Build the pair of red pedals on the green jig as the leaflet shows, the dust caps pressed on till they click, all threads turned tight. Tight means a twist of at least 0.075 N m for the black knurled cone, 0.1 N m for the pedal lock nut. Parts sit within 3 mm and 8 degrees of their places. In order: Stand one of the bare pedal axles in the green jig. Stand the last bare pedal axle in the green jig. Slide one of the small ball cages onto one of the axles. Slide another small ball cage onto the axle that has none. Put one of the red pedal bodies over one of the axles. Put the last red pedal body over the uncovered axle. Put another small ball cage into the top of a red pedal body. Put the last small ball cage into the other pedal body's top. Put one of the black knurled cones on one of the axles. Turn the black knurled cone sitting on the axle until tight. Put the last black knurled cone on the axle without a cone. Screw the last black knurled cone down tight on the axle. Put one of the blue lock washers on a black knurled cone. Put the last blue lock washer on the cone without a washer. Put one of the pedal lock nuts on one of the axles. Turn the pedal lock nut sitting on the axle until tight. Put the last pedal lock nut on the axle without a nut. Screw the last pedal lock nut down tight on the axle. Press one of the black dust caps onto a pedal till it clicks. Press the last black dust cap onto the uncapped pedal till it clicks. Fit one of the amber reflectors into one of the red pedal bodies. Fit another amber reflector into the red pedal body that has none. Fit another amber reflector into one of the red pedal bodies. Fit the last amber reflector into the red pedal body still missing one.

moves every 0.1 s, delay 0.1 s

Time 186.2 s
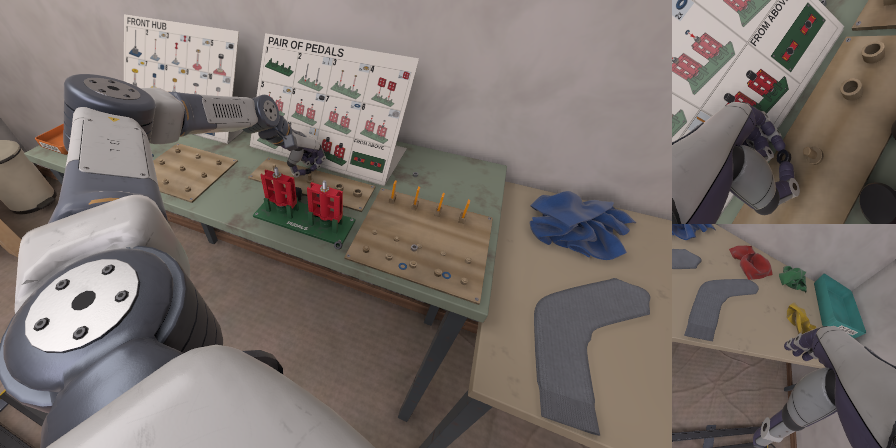C546 R642570208500600500574500567096t515488623i521606624m504606625r487607622l472604602e589543120 L481634425500600500419500441005t518468606i518440607m507457572r490460563l479461557e425554347 E547546

Li500503500m500500497r500500497l500500498
Lm500500497l500500498
L500500499i500504499m500500497r500500497l500500498
L499494497m500500497l500499498
L498485493r500499498
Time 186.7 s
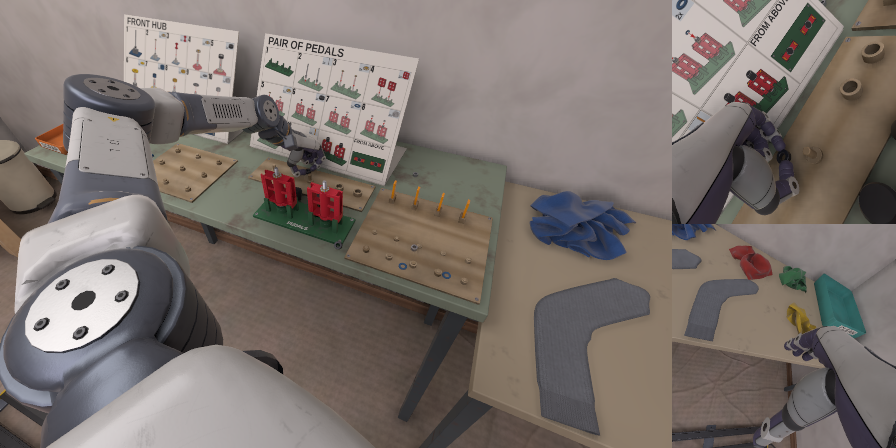C546 R642570208500600500574500567096t515488623i521606624m504606625r487607622l472604602e589543120 L480634425500600500419500441005t518468606i518440608m507457568r490460560l479460555e424554346 E547546

L494473484t500499499i500503499m500499498
L491464474m500499500r500499500
L489460469l500500501
L489459467m500500502r500500501
L489459467i501503498
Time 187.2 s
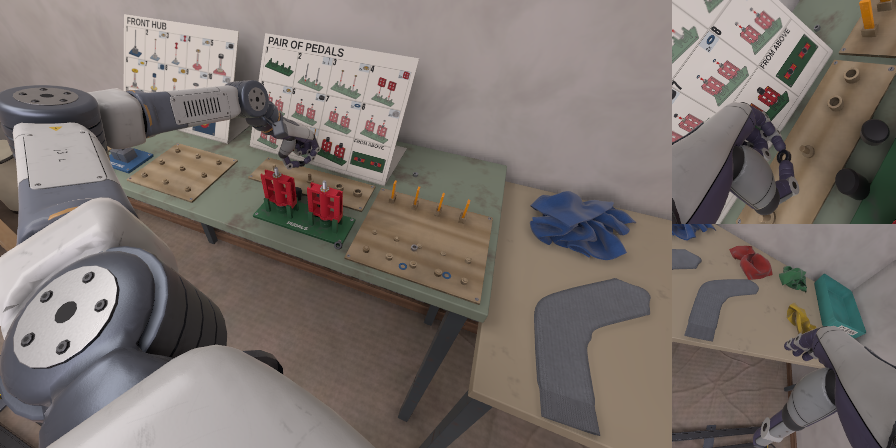C546 R642569208500600500574500567096t515488623i521606624m504606625r487607622l472604602e589543120 L476615412500600500419500441005t518468606i518440608m507456567r490459559l478460554e407555334 E547546

L489459467i501504498e476515474
L488463463t500498499m500500499r499499499l501500499
L487469460m500500498
L488481463r500499498l500499498
L490491471m500500498
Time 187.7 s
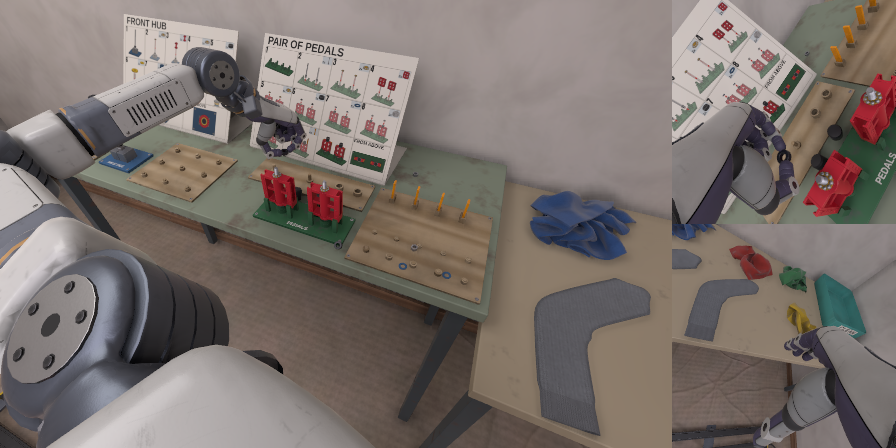C546 R642569208500600500574500567096t515488623i521606624m504606625r487607622l472604602e589543120 L470599394500600501420501441005t518468606i518440608m507456566r490458559l479460554e395562320 E547546

L494498483499501501500
hold
Lt500499499
Li500503499m500500501r500500501l501501501
L500502500m500500502r500500502l501501502
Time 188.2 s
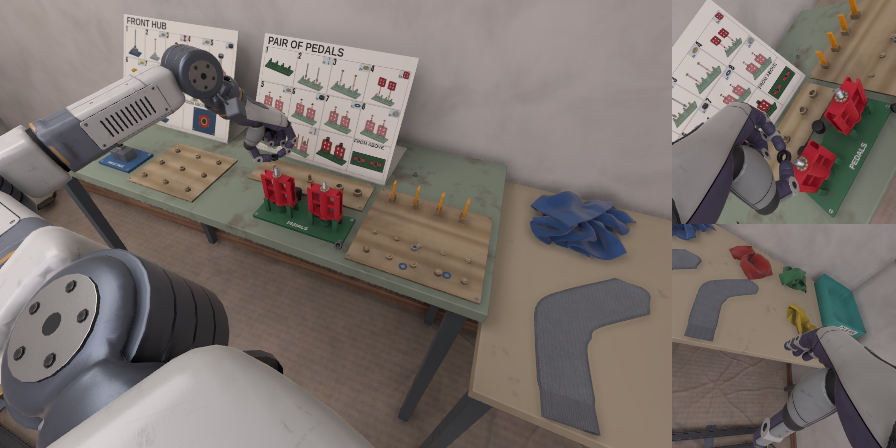C546 R642569208500600500574500567096t515488623i521606624m504606625r487607622l472604602e589543119 L468598388499600500419500441005t518468606i518440608m507456565r490458558l478459553e393563316 E547546

L500508499r500501502
L500514499m500500502
L500514500
L500510500
L500508500e500504499
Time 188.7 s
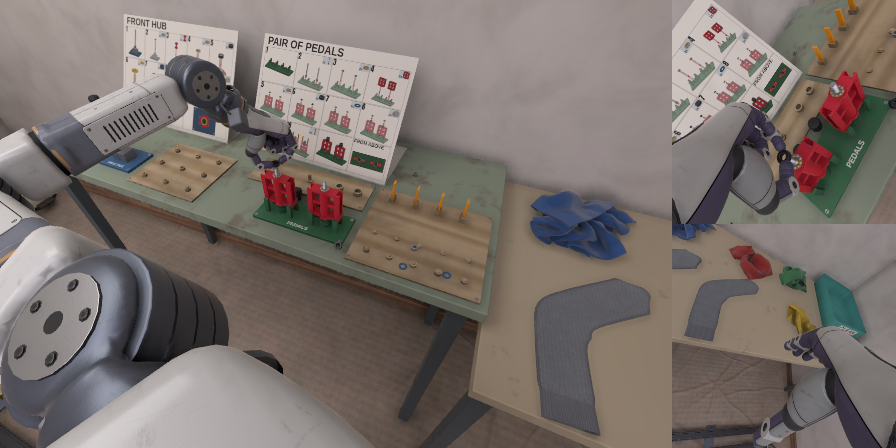C546 R642569208500600500574500567096t515488623i521606624m504606625r487607622l472604602e589543119 L468603388499600500419499441005t518468606i518440608m507456568r490459560l479460554e392563316 E547546

L500506500
L500507500
L500508500
hold
hold
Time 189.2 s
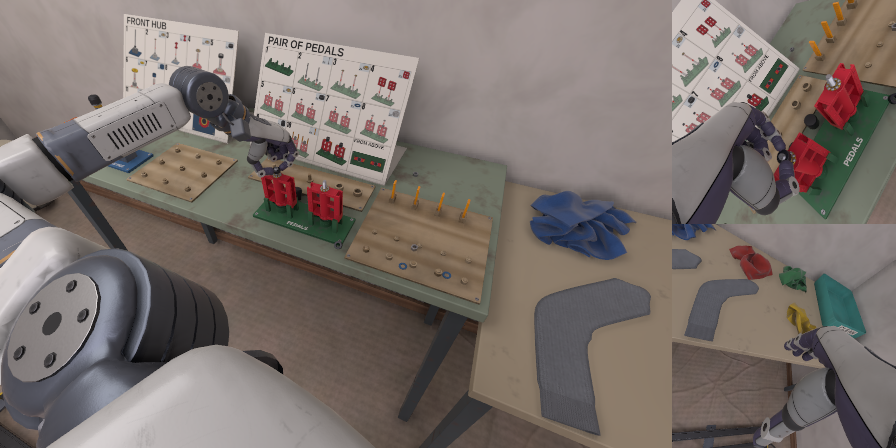C546 R642569208500600500574500567096t515488623i521606624m504606625r487607622l472604602e589543120 L468606388500600500419500441005t518468606i518440608m507456568r490459560l479460554e392564315 E547546

hold
L500501500t500497499i501506497r500500501l500500501
Lt500493497i502509495r499500500l500500499
L500502500t501490495i503512493m500500498r499499498l500499498
Lm500500497
L500502500t501487494i502514492r500499497l500499498
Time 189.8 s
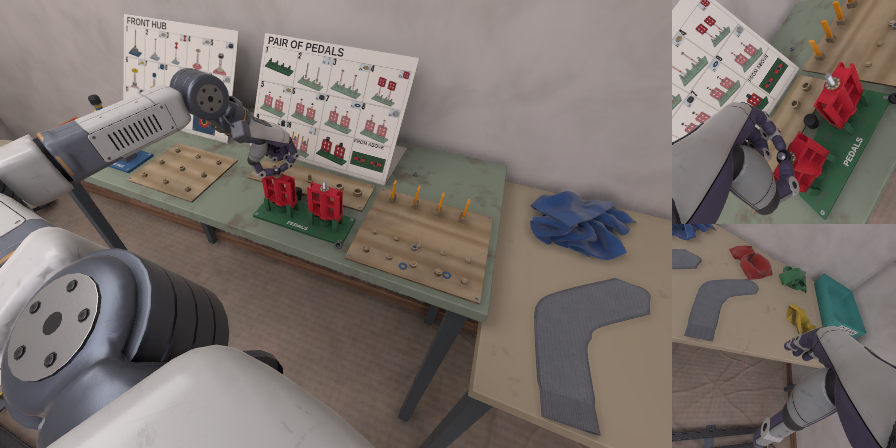C546 R642569208500600500574500567096t515488623i521606624m504606625r487607622l472604602e589543120 L468606388500600500419500441005t518468606i520440608m507456566r490458559l478459553e392564316 E547546

Lt501485493i501516491m500499498
Lt502482491i502518489m500499498r500499498
Lt504480489i504520487l500500499
L500503500500503500500t504477486i505523483
L500503500500518500500t504476485i506524482
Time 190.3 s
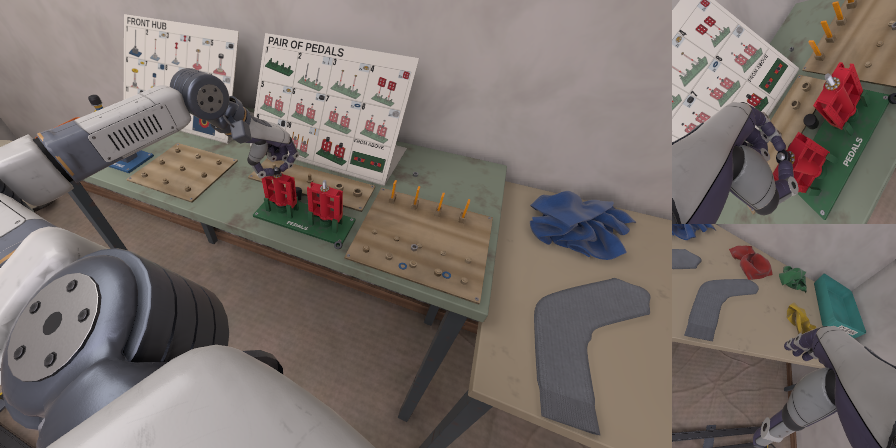C546 R642569208500600500574500567096t515488623i521606624m504606625r487607622l472604602e589543120 L468606388500600500418500442005t517467606i518440608m507455563r490457556l478459551e392564316 E547546

L500503500499536500500
L500503501499547500500e517495526
L501503501500551500500
L501503501500553500500
L501503500499554500500
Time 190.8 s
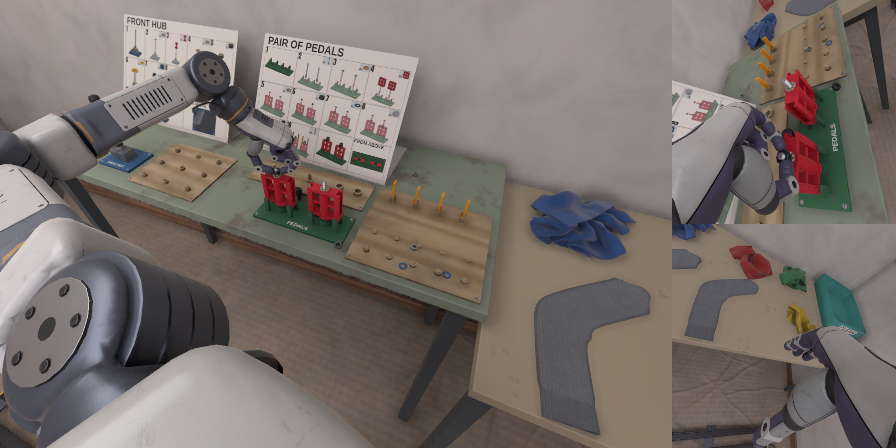C546 R642569208500600500574500567096t515488623i521606624m504606625r487607622l472604602e589543120 L468606388500600500402500518005t518467606i518440608m507455563r490457556l478459551e401559328 E547546

L501503500499554500500
L501502500500554500500
L500502500500553500500
L500502499499554500500e540481525
L500502499499554501500
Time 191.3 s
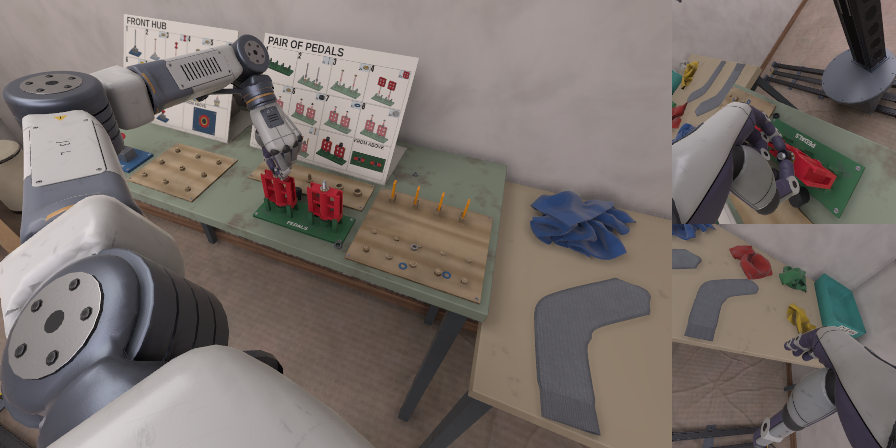C546 R642569208500600500574500567096t515488623i521606624m504606625r487607622l472604602e589543120 L468606387500600500459500591005t518467606i518440608m507455563r490457556l478459551e420548344 E547546

L500501500500553501500
L500501500500554500500
L500501500499553500500
L500501500499542501500e511495504
L500501500500525501500t502478487i505522484
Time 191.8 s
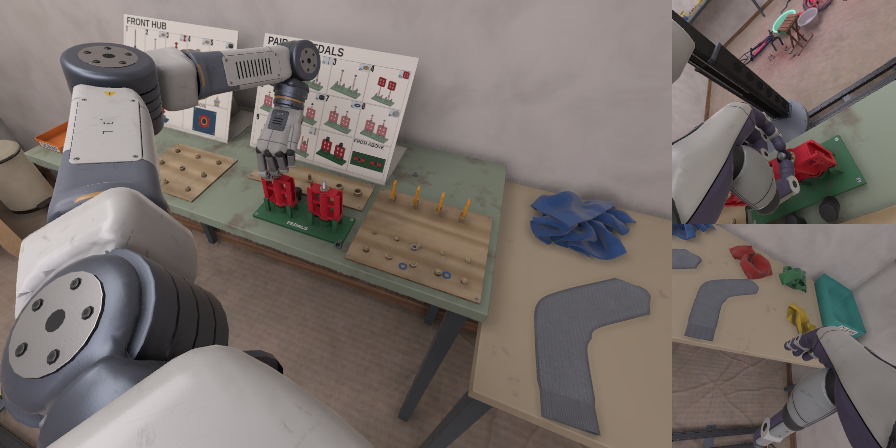C546 R642569208500600500574500567096t515488623i521606624m504606625r487607622l472604602e589543120 L468606387500600500550500587005t518467606i518440608m507455563r490457556l478459551e431545350 E547546

L500501500500512500500t501489495i502511494
Lt500501500i500499500
Lt500503500i500498500
Lt500505500i500495500
Lt499506501i499494500m500501504r500502502l500501501
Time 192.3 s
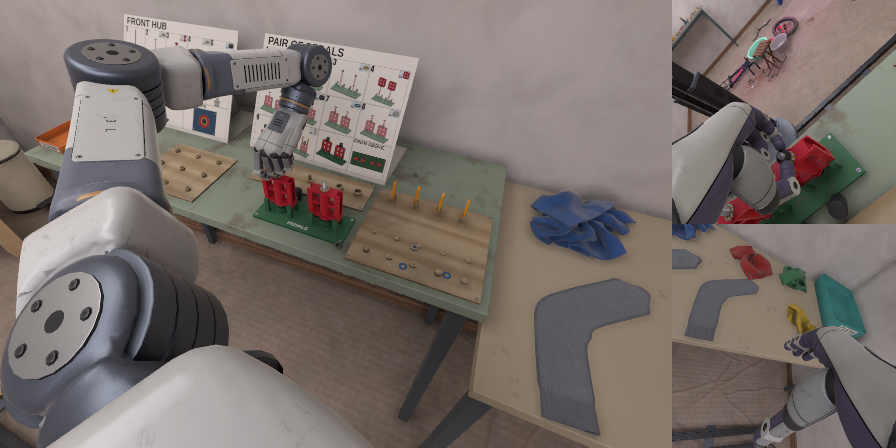C546 R642569208500600500574500567096t515488623i521606624m504606625r487607622l472604602e589543119 L468607387500600500556500583009t518470606i518438608m507455563r490457556l478459551e431545350 E547546

Lt499504500m500500506r500501504l501502505
Lt499501500m500500506r500503505l500501504
Lm499500506r500501506l501501503
L500500500500485500500t500499500m499501505l500500502e500498500
L501500501500463500500i500501500r500499503
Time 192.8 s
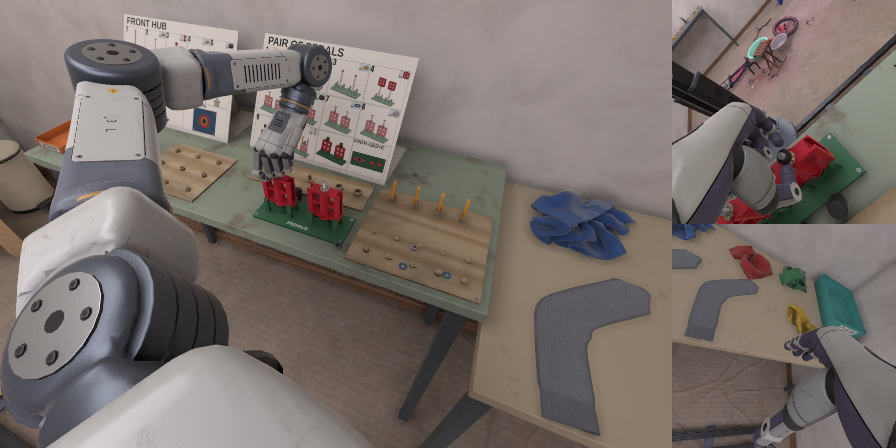C546 R642569208500600500574500567096t515488623i521606624m504606625r487607622l472604602e589543120 L468607387500600500549500587014t517473607i517433608m506456572r490460563l478461556e431544350 E547546

L501500501500449500500m500500502r500500502l501500502
L500500501500446500500r500500502l501500502
L500500501500446500500
L500500501500446500500r500500501l500500502
L499500501500446500500
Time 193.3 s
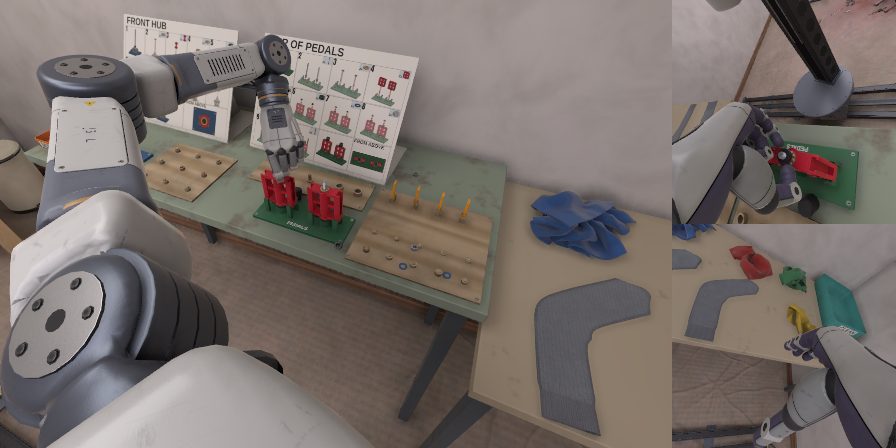C546 R642569208500600500574500567096t515488623i521606624m504606625r487607622l472604602e589543119 L469607388499600499447500585013t517473607i517433608m506456574r490460566l478461559e421549344 E547546

L499499501501447499500
L499499500501447499500
L499500500501446500500e462525463
L500500500501446500500
L501500500501447499500e472526464
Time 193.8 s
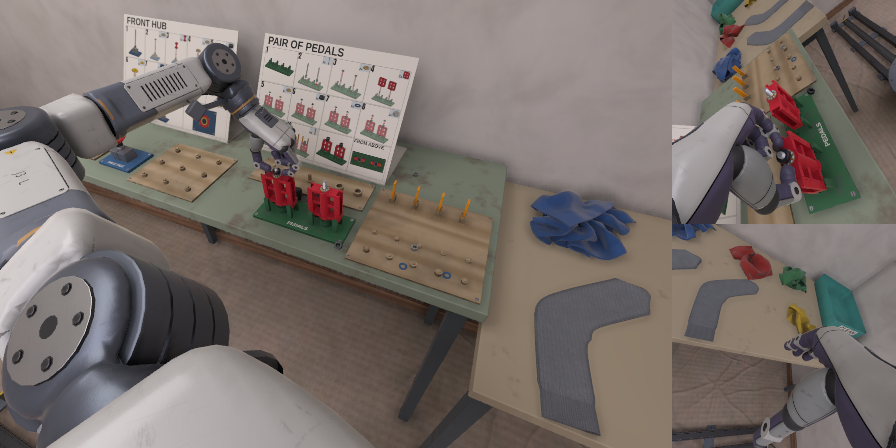C546 R642569208500600500574500567096t515488623i521606624m504606625r487607622l472604602e589543119 L468607388499600500400499504013t517473607i517433608m506456574r490460566l478461559e401560328 E547546

L499500500500447500500
L499499500501449500500
L499499500501451500500e486503478
L500499499500454499500
L500500500500454499500e497503494
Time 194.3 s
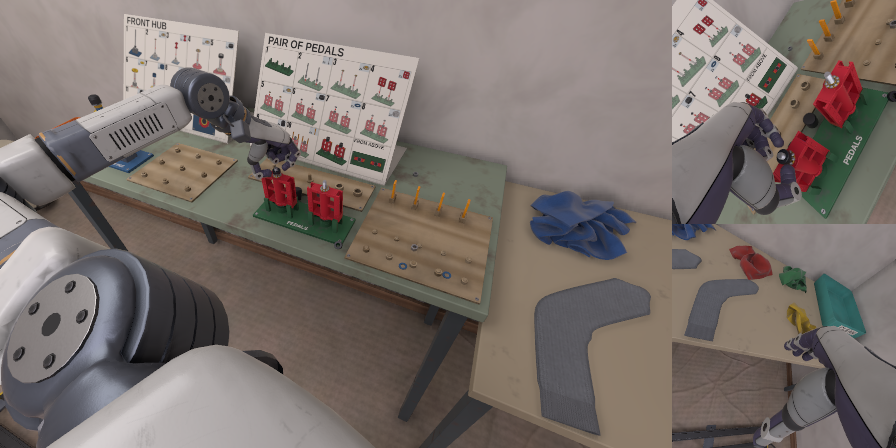C546 R642569208500600500574500567096t515488623i521606624m504606625r487607622l472604602e589543120 L468606388500600500429499430013t517473607i517433608m506456574r490460566l478461559e392564315 E547546

L499501500500453500500
L499499500500451500500e507498512
L500499500500448500500
L500500500500447500500
L500501500500446501500
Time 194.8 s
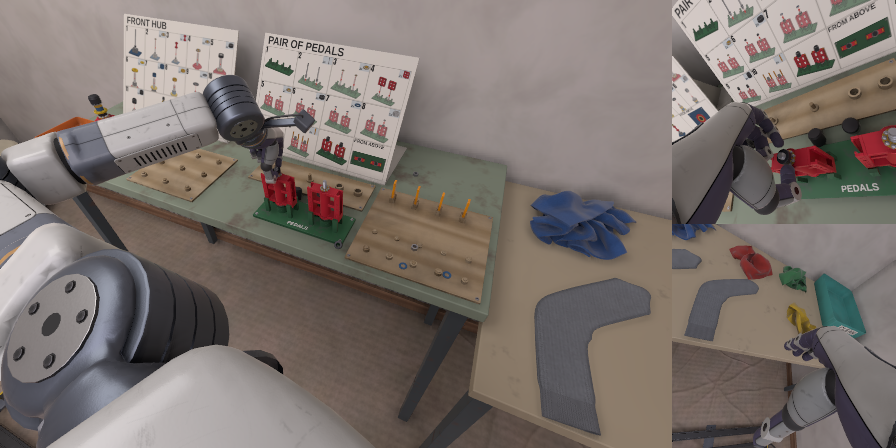C546 R642569208500600500574500567096t515488623i521606624m504606625r487607622l472604602e589543120 L467606388501600500511499401013t517473607i517433608m506456574r490460566l478461559e396561322 E547546

L500501499500445501500
L500500499499445501500
L500500499499445501500
L500500499499445501500e540481531
L500500499499447501500t500495500i501505500
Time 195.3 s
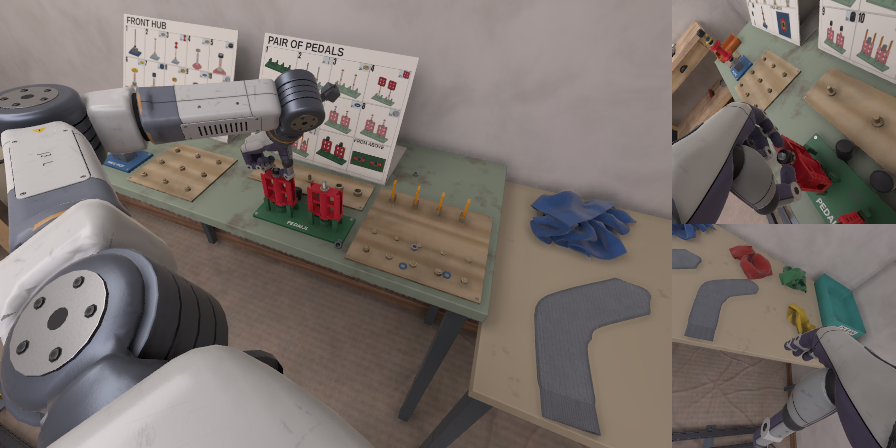C546 R642569208500600500574500567096t515488623i521606624m504606625r487607622l472604602e589543120 L467606387501600501589499455013t517473607i517433608m506456574r490460566l478461559e415551341 E547546

L500499499499461501500i501506500
L500500499498478501500e516491508
L500500499499490500500i500506500
L500499500t500500499i500504498
Lt501490494i502512492m500500498r500500498l501500498
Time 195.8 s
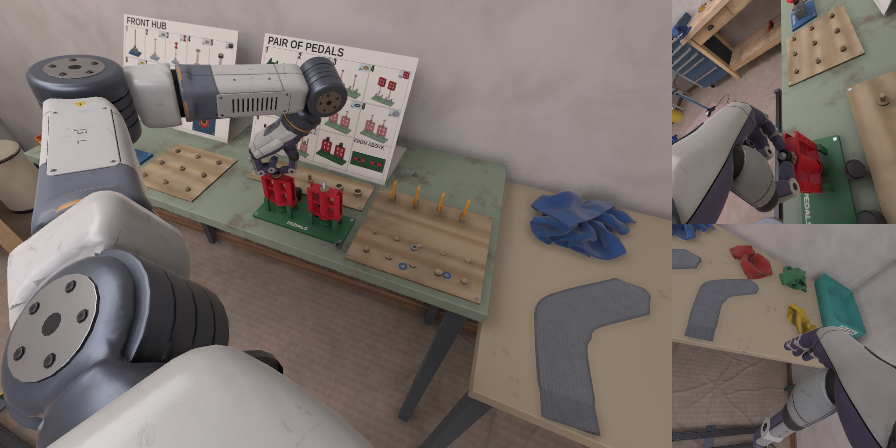C546 R642569208500600500574500567096t515488623i521606624m504606625r487607622l472604602e589543120 L467606387500600500600500493006t517469607i518440608m506456574r490460566l478461559e422547345 E547546

Lt503480488i505519486m500500497r500500497
L500500500500502500500t503477486i505521485m500500497l501500497
L500500500500518500500t503476486i505523485m500500497r500500497
L500500501500539500500t503475485i506523484m500500497r500500497l501500498
L499501501500551500500m500500497l500500498
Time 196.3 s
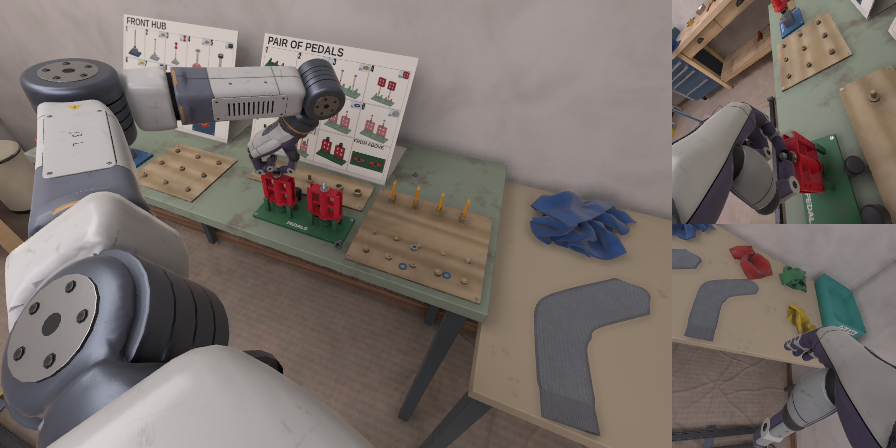C546 R642570208500600500574500567096t515488623i521606624m504606625r487607622l472604602e589543120 L467606387500600500591500458004t518468607i518441608m506456569r490460562l479460556e418549343 E547546

L499502501500554500500t503475484i506524483m500500497r500500497l500500498
L499502501500554500500
L500502501500555500500m500500497r500499497l500499498e462528461
L500502501500555500500
L500503501500555500500
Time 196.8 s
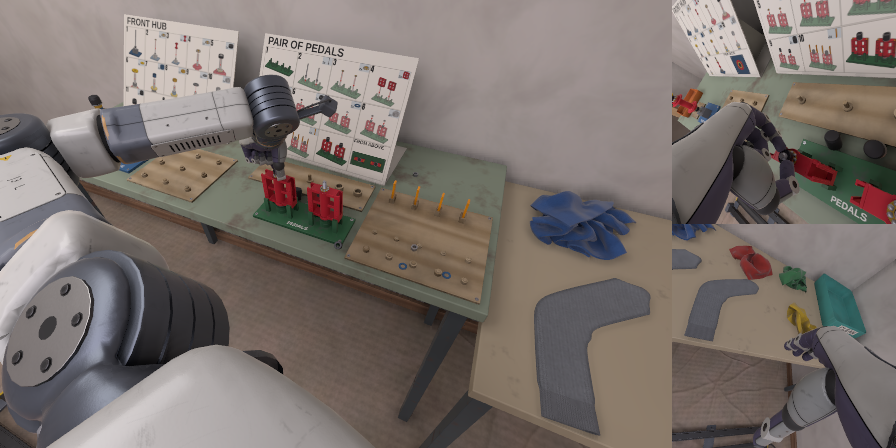C546 R642569208500600500574500567096t515488623i521606624m504606625r487607622l472604602e589543120 L468606388500600499525499403004t518468607i518441609m506456565r490459558l479460553e399561326 E547546

L500503501500555500500i506524482m500499498r500499498l500499498
L500503500500553499500
L500503500500549499500e488489483
L500503501500545499500r499499499
L501503501500544499500
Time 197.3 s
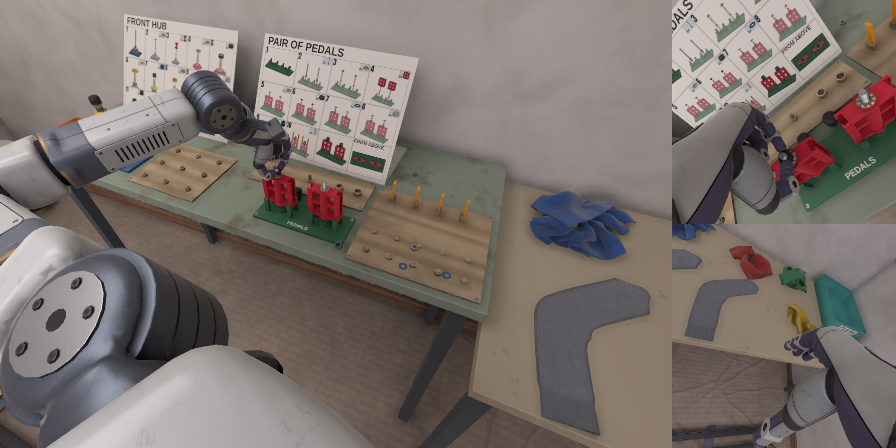C546 R642570208500600500574500567096t515488623i521606624m504606625r487607622l472604602e589543120 L468606388499600500437499422005t518468607i518441609m506455563r490458556l478459551e391561315 E547546

L501503501500544499500
L501503501500546499500
L501503500499549500500
L501503500499552500500
L502503500499555500500
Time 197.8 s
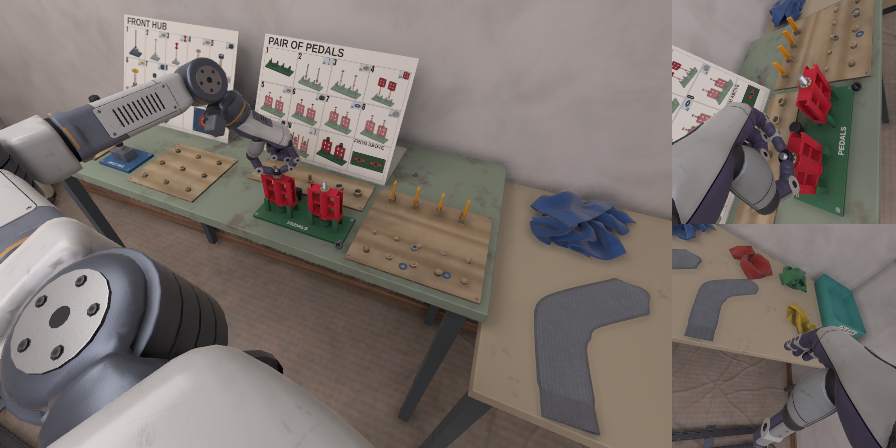C546 R642570208500600500574500567096t515488623i521606624m504606625r487607622l472604602e589543120 L468606388499600500400499506005t518467607i518441609m506455563r490458556l478459551e398558324 E547546

L501503499499555499500
L501503499499555500500
L501503499499555500500
L501503499499555500500
L500503499499554501500e540488525
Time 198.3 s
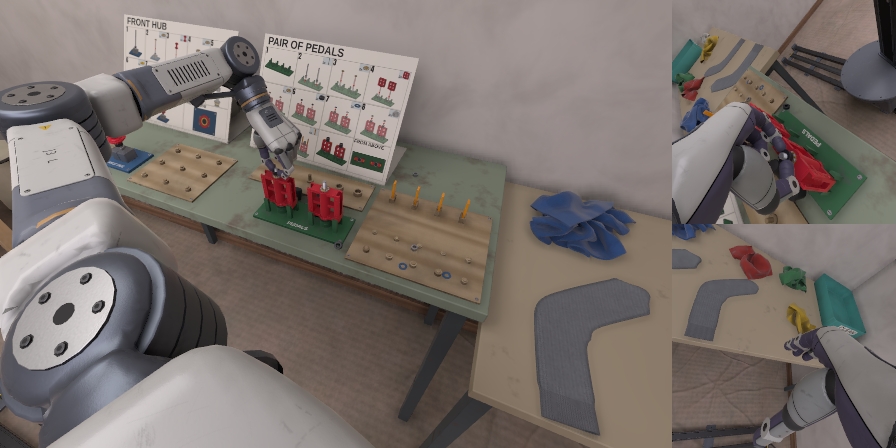C546 R642570208500600500574500567096t515488623i521606624m504606625r487607622l472604602e589543120 L469606388501600501442500582005t518467607i518440609m506455563r490458556l478459551e416551342 E547546

L500503499499554501500
L499503499499555501500e531490516
L499503499499555501500
L499502499500554501500e517489507
L499502499499542501500
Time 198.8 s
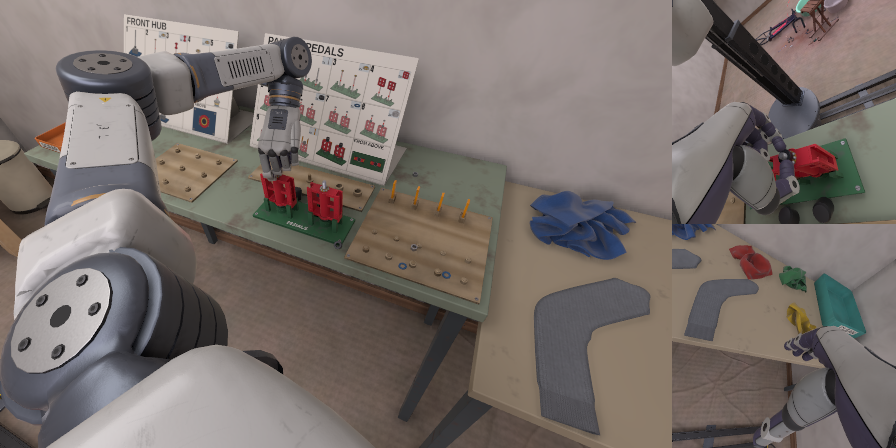C546 R642569208500600500574500567096t515488623i521606624m504606625r487607622l472604602e589543120 L468606387500600501536499593005t518467607i518441609m506455563r490458556l478459551e430546349 E547546

L499502500499524500500t502479486i505521485r500499500e507492503
L500502500499510500500t500490495i502510495
Lt500501500i500499500r500501500
L500502500500501501500t500503500i500497500r500501500
Lt500505500i499495500
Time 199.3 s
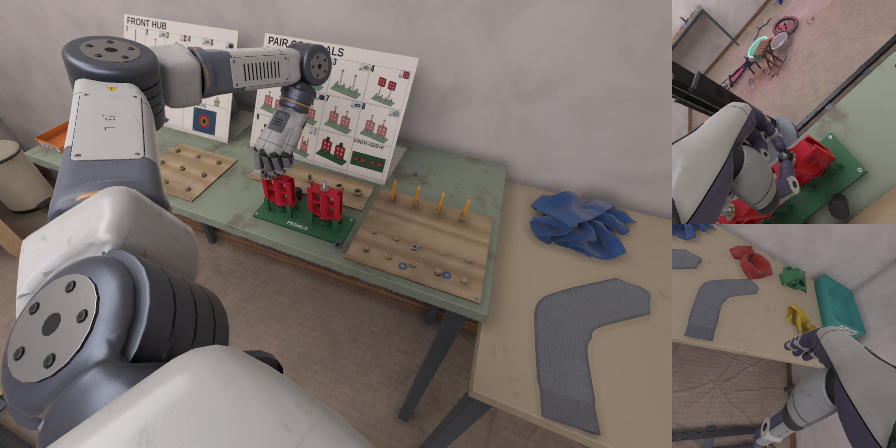C546 R642569208500600500574500567096t515488623i521606624m504606625r487607622l472604602e589543120 L468606387500600500556500583007t518469607i518439609m506455563r490458556l478459551e431544350 E547546

Lt500507501i499493499m500501504r500500503l500500502
Lt499504500m500502507r500501504l500501503
L500500500t499501499i500498499m500502508r500501507l501502506
L500500500500498500500m500500506
L500500501500482500500t500499500m500499504r500500504l500500503
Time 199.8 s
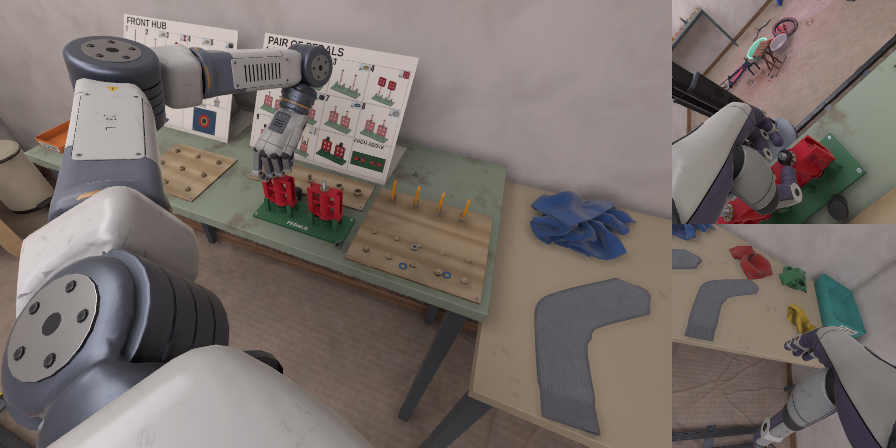C546 R642569208500600500574500567096t515488623i521606624m504606625r487607622l472604602e589543120 L468607387500600500555500583014t517474606i517433608m506457571r490460563l479461556e431544350 E547546

L501500501500462500500t500499500m500499503r500500502l500500502
L500501501500449500500r500500502l500500502
L500500501500446499500e480505491
L500500501500447499500
L500499501500446500500r500500501
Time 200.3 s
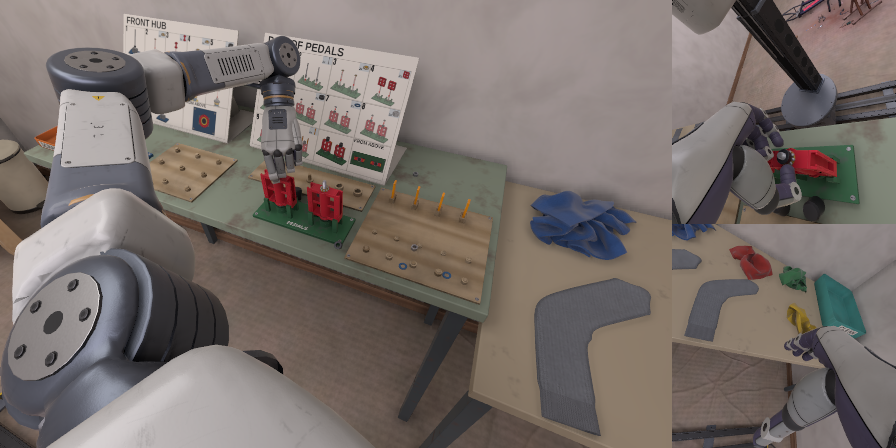C546 R642569208500600500574500567096t515488623i521606624m504606625r487607622l472604602e589543119 L469607387500600500464500593013t517473606i517433608m506456574r490459565l478461559e424547346 E547546

L500500500500446500500
L500500501501446500500
L499500501501446500500
L499499500501447499500e462526463
L499499500501446499500
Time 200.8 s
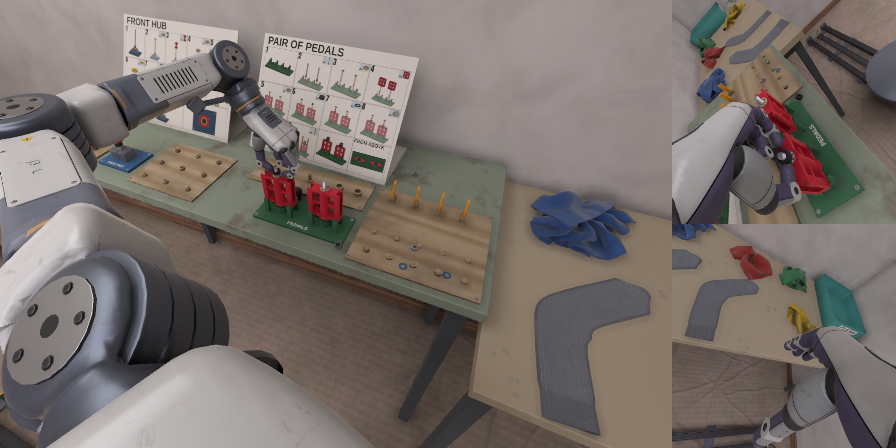C546 R642569208500600500574500567096t515488623i521606624m504606625r487607622l472604602e589543119 L468607388499600500402499521013t517473606i517433608m506456574r490459566l478460559e404557331 E547546

L500500500501446499500
L499500500500447500500e478517468
L499499500500449500500
L500499500501452500500
L499500499501453500500e491499486
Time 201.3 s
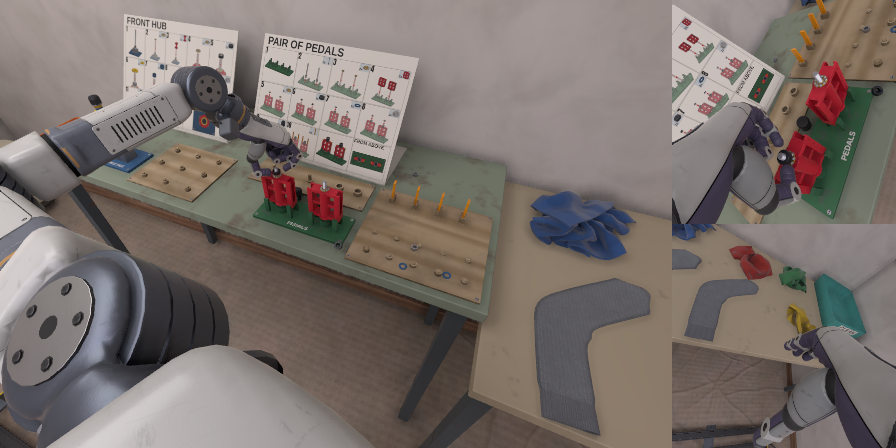C546 R642569208500600500574500567096t515488623i521606624m504606625r487607622l472604602e589543120 L468607388499600500419499441013t517473606i517433608m506456574r490459566l478460559e393564316 E547546

L500500499500454499500e497503494
L500500500500454499500e503505503
L500500501500453500500
L499500500500450501500
L499500500500448501500
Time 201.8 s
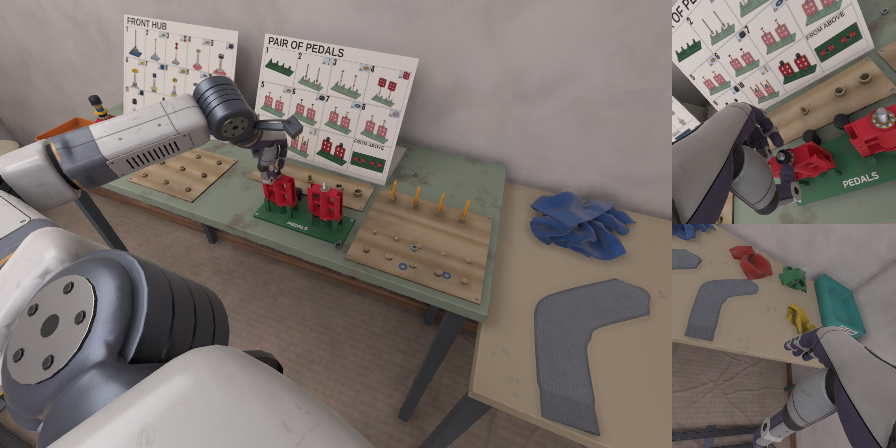C546 R642570208500600500574500567096t515488623i521606624m504606625r487607622l472604602e589543119 L467607388500600499501499400013t517473606i517433608m506456574r490459566l478460559e394563319 E547546

L500500500500445500500
L500501499500445500500
L500501499499445501500
L500500499499446501500
L501500499499446501500
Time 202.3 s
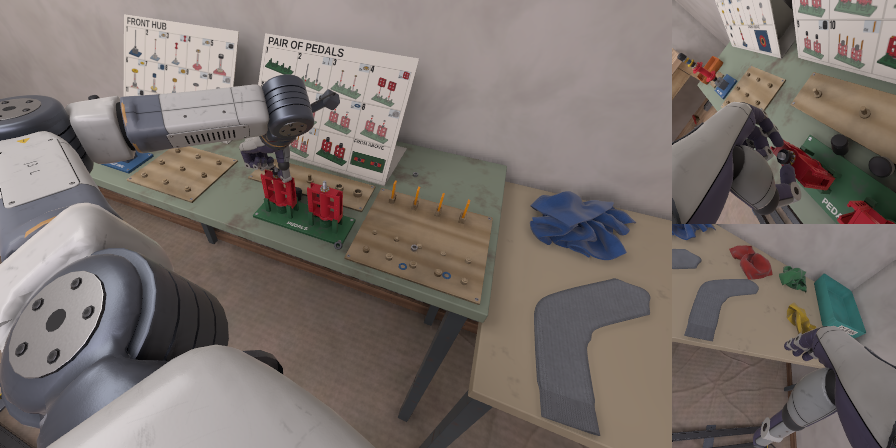C546 R642570208500600500574500567096t515488623i521606624m504606625r487607622l472604602e589543119 L467607387501600501584500446013t517473606i517433608m506456574r490459566l478460559e411553338 E547546

L501500499499447501500t500495500i500505500
L501500499499460501500e528488517
L500500499499477501500i500505500
L499499500499490500500i500505500
Li500505500
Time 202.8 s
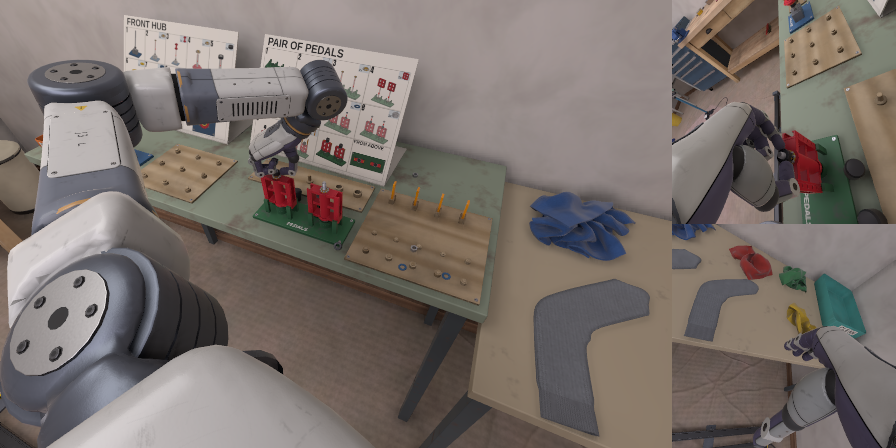C546 R642570208500600500574500567096t515488623i521606624m504606625r487607622l472604602e589543119 L467607387500600500600500494006t517468607i518439608m506456574r490459566l478460559e422548345 E547546

L500500500t501500498i501503498
Lt501489494i502511493m500500498r500500498l501500498
Lt503480488i504518487m500500497r500500497
Lt503477487i505520486m500500497l501500497
L500500500500510500500t503476486i505523485m500500497r500500497
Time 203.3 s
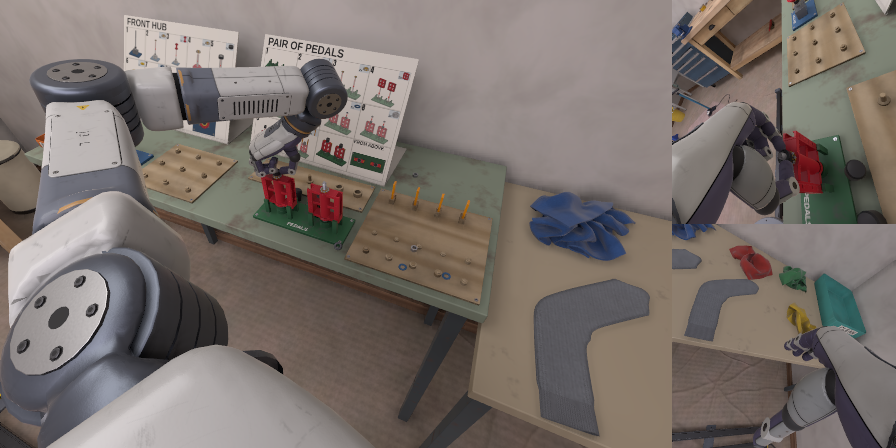C546 R642570208500600500574500567096t515488623i521606624m504606625r487607622l472604602e589543119 L468607387500600500600500492004t518468606i518440608m506456571r490460563l479460557e422548346 E547546

L499501500500531500500t503475485i505523484m500500497r500500497l501500498
L499501501500547500500m500500497l500500498
L499502501500553500500i505524483m500500497r500500497l500500498
L499502501500554500500e461522467
L499502501500554500500m500500497r500499497l500499498
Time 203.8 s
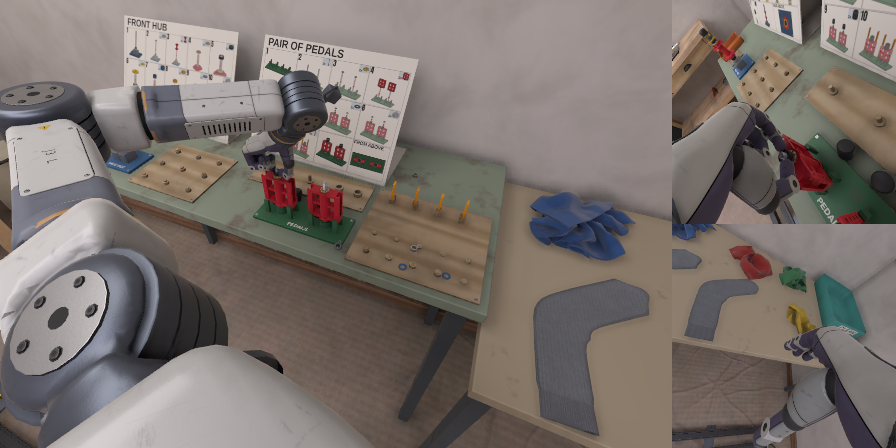C546 R642570208500600500574500567096t515488623i521606624m504606625r487607622l472604602e589543120 L467606388500600499566500425004t519467607i518440608m506456567r490460560l479460554e408554335 E547546

L500503501500554500500e464528460
L500503502500554500500m500500497r500499498l500499498
L501503501500555499500
L500503501500554499500
L500503501500551499500m500499499r500499499l500499499e486494479
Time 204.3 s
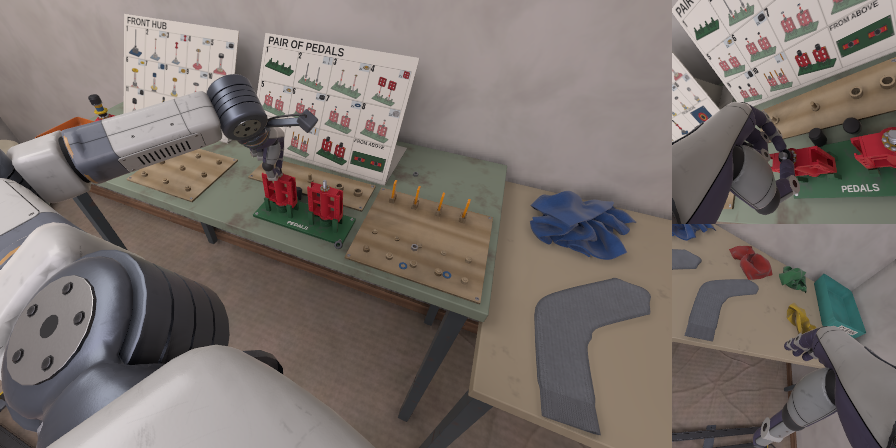C546 R642569208500600500574500567096t515488623i521606624m504606625r487607622l472604602e590543120 L468606388499600499474499404004t519467607i519440608m506456564r490459557l478459552e393564317 E547546

L500503501500547499500e491483489
L501503501500545499500
L501503501500544499500r499499499
L501503501500544499500
L501503500500546499500
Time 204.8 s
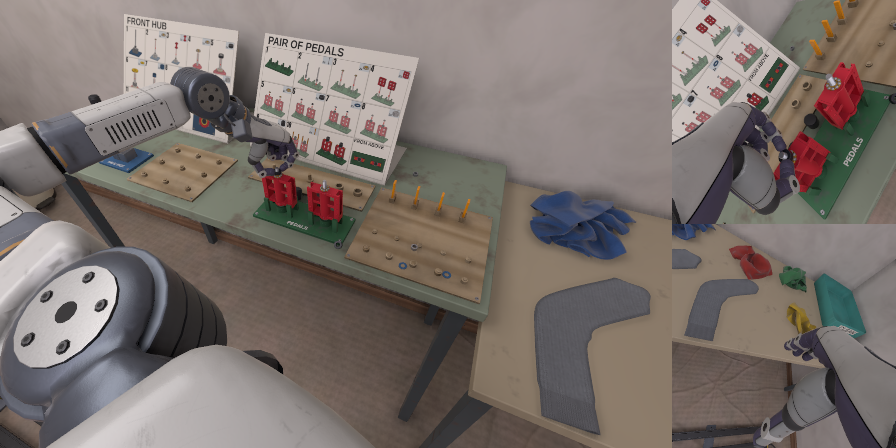C546 R642569208500600500574500567096t515488623i521606624m504606625r487607622l472604602e589543120 L468606388499600500411500454005t519467607i519440609m506455563r490457556l478458551e393559318 E547546

L501503500499550500500
L501503500499554500500
L502503500499555500500
L501503499499555500500
L501503499499555500500
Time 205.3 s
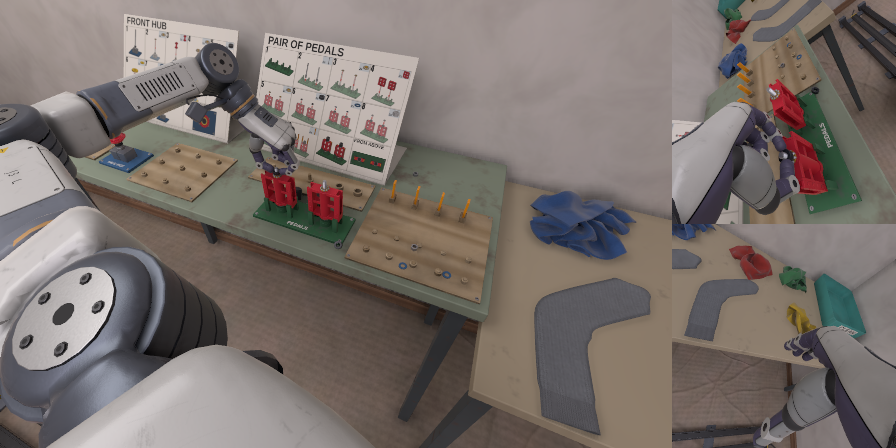C546 R642569208500600500574500567096t515488623i521606624m504606625r487607622l472604602e589543120 L468606388500600501411499546005t519467607i519440609m506455563r490457556l478458551e406554334 E547546

L500503499499555500500
L500503499499554501500e540488527
L500503499499555501500e539487523
L500503499499555501500
L499503499499555501500e527492513
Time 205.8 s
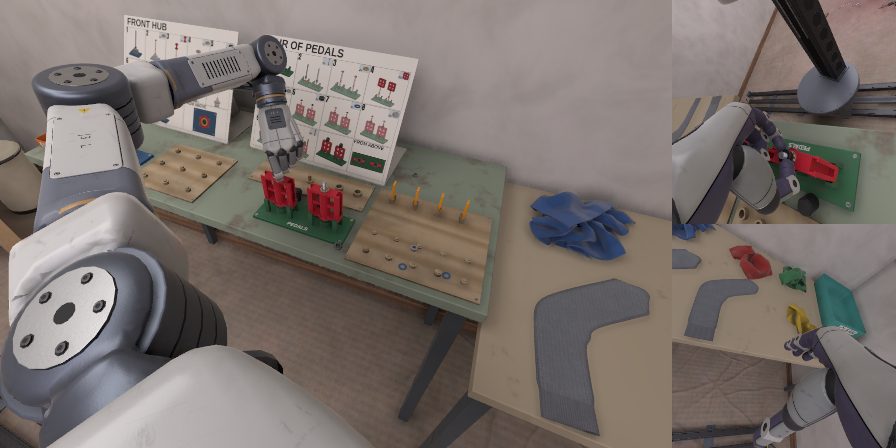C546 R642570208500600500574500567096t515488623i521606624m504606625r487607622l472604602e589543120 L469606387501600501490499599005t519467607i519440609m506455563r490457556l478458551e425548347 E547546

L499503499499554501500e521489509
L499503500499547501500
L499503500500531501500e506493502
L499503500500515501500t501486492i503515491
L499503500499506501500t500499499i500502499
